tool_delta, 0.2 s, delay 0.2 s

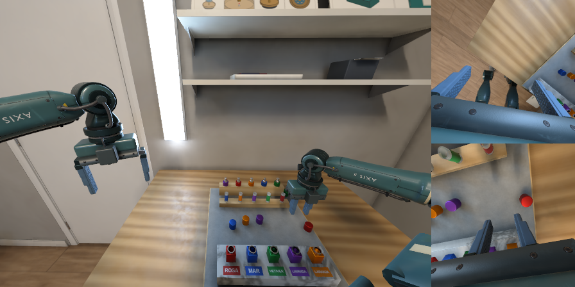R 303 431 381, 0 100 0, 100 0 -1, 39. L -246 241 304, 0 100 0, 91 0 41, 110. Base. Camera 546, 0 40 92, 100 0 0

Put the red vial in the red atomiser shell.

R595501501500501500500 L500500500 B500500500
